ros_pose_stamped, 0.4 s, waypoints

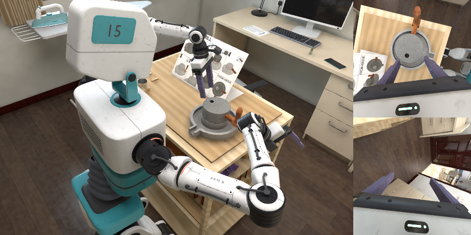R 518 -381 1005, 64 -31 -70, 63 -32 71, 128. L 502 49 1060, 12 -24 -96, -90 -44 -1, 85. Base. Camera -256 -682 1780, 48 59 -65, 80 -60 4
right_pose: {position: {x: 0.5182, y: -0.3814, z: 1.0049}, orientation: {x: 0.787, y: 0.482, z: 0.205, w: 0.325}}
right_gripper: {position: 0.1278}
left_pose: {position: {x: 0.5020, y: 0.0494, z: 1.0596}, orientation: {x: 0.840, y: -0.526, z: 0.115, w: 0.068}}
left_gripper: {position: 0.0847}
base: {forward: 0.0000, left: 0.0000, turn_left: 0.000}

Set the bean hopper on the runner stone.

right_pose: {position: {x: 0.5182, y: -0.3813, z: 1.0051}, orientation: {x: 0.787, y: 0.482, z: 0.205, w: 0.326}}
left_pose: {position: {x: 0.4672, y: 0.1960, z: 1.0326}, orientation: {x: 0.800, y: -0.586, z: 0.105, w: 0.076}}
base: {forward: 0.0003, left: 0.0000, turn_left: 0.000}
